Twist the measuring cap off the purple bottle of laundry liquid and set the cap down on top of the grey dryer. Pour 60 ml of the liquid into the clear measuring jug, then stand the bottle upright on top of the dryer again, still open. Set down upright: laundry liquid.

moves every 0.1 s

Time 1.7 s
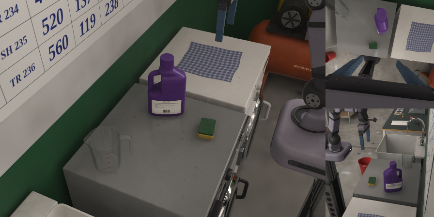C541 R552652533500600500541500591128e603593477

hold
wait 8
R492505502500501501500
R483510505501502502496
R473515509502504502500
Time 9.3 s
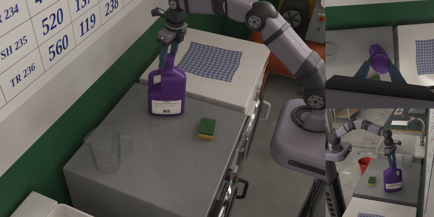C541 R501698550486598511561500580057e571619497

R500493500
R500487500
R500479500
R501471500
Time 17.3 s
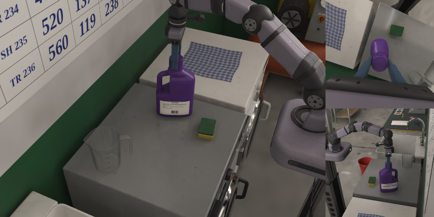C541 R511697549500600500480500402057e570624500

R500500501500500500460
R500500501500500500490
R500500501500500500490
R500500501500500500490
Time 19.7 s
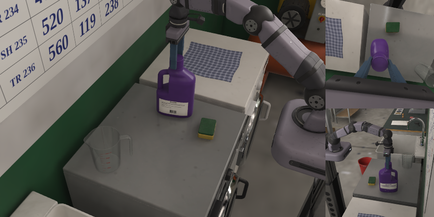C541 R511697549499600501461500408057e569625501

R499523500
R499527499
R499528499499500499500
R499528499499499499500
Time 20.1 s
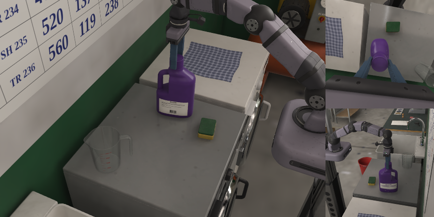C541 R511697549498600501461501408057e570624501

R499528499499498498500
R499528499498496498500
R499528499498495498500
hold
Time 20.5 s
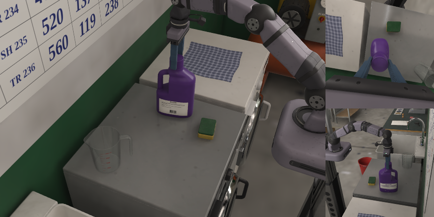C541 R511698549498600502463501407057e570623500

R500527499498495497500
R500527499498495497500
R500527499498495497500
R500527499498495497500
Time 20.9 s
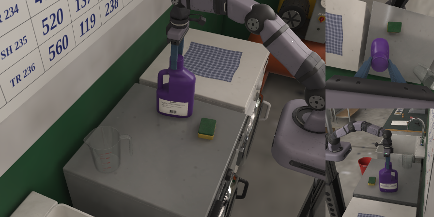C541 R511698549497600501466500406057e570623500

R500527499498495497500
R500527499498494497500
R500527499499494497500
R500527499499495497500
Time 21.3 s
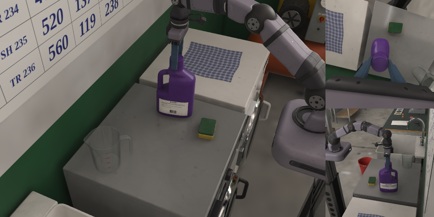C541 R511698549497600502470501405057e570623500

R500527499498495497500
R500527499498494497500
R500527499498494497500
R500527499499494497500
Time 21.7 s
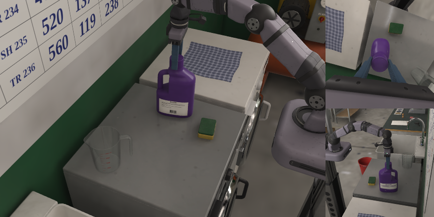C541 R511698549497600501474501403057e570623500

R500527499499494497500
R500527499498493497500
R500527499498493497500
R500526499499493497500
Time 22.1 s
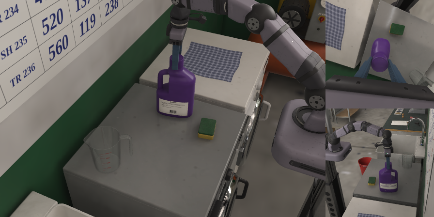C541 R511698549497600501480501402057e570623500

R500526499499493497500
R500527499499493497500
R500527499499494497500
hold
